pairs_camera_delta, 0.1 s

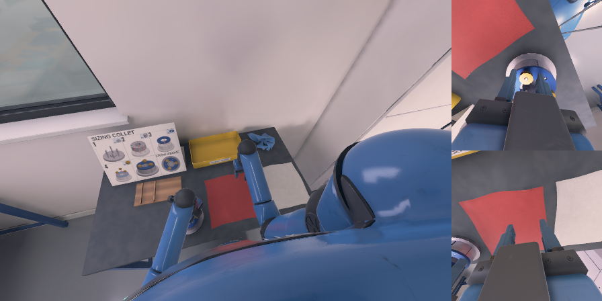R 86 121 848, -1 58 81, 97 -19 14, 54. L -145 302 762, 0 58 81, -52 70 -50, 42. Base. Camera 876, 0 -58 -81

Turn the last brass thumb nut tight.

R: position x=+0 y=+0 z=+0 | L: position x=+1 y=+0 z=+0 rotation rx=+0.0 ry=-15.5 rz=-21.5 | base forward=+0 left=+0 turn_left=+0.0
